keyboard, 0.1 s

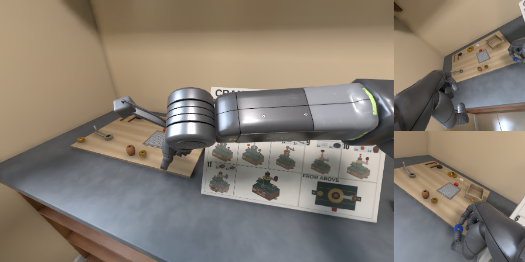R -81 270 293, -34 94 3, 8 -1 100, 7, tips 18 30 107, 18 61 108, 6 44 68, -10 41 60, -21 41 55. L -321 63 180, 0 100 0, 1 0 -100, 18, tips 17 -24 106, 17 -70 108, 6 -44 74, -10 -40 66, -21 -39 59. Base. Head 0 17. Camera 367, 0 52 86, 100 0 0

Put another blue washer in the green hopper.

R> x4 thumb 0 -2 0 index 1 1 0
